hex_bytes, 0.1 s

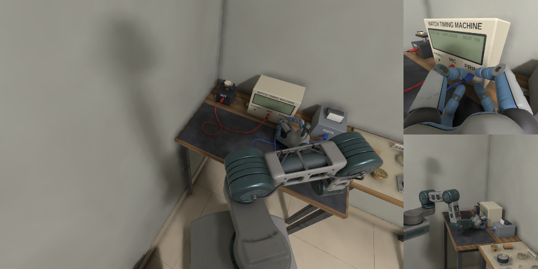R 406 663 578, -10 16 98, 74 67 -3, 31, tips 0 -25 157, 26 0 157, 0 25 157, -31 0 157. Base. Camera 1513, 0 79 61, 100 0 0

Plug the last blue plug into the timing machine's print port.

82E7C577D7DF7BB7EAB388007868008708007FD8008798007998007FD800800800
